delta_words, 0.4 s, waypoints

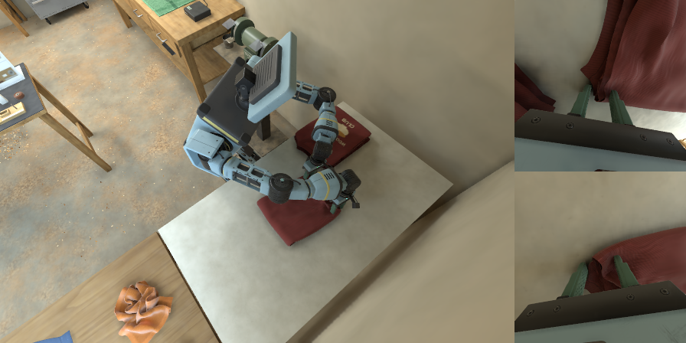R 301 1194 430, -10 96 -26, -82 -23 -53, 49. L 183 1196 616, -21 97 -13, -81 -25 -53, 34. Base. Camera 1215, -6 88 48, 100 7 0

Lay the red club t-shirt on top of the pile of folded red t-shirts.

R left 4 down 1 near 2 tipaway 0 close 11 L left 3 down 1 near 3 tipaway 0 close 4 B500500500
